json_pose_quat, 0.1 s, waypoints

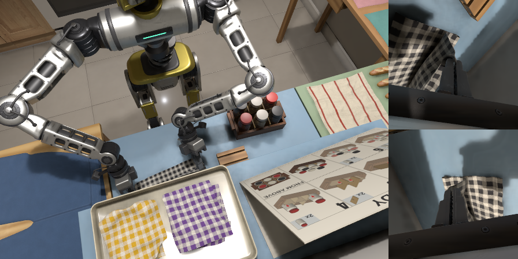R 500 -231 901, 53 7 -84, -84 -11 -54, 2. L 468 32 902, 71 9 -70, 61 42 67, 2. Base. Camera 713 -22 1849, -38 7 -92, 28 96 -4
{"right": {"position": [0.500, -0.231, 0.901], "rotation": [0.210, -0.720, 0.635, -0.186], "gripper": 0.002}, "left": {"position": [0.468, 0.032, 0.902], "rotation": [0.304, 0.479, 0.787, 0.242], "gripper": 0.002}, "base": [0.000, 0.000, 0.000]}

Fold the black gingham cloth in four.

{"right": {"position": [0.520, -0.228, 0.921], "rotation": [0.214, -0.716, 0.637, -0.190], "gripper": 0.000}, "left": {"position": [0.488, 0.035, 0.921], "rotation": [0.300, 0.475, 0.793, 0.236]}}
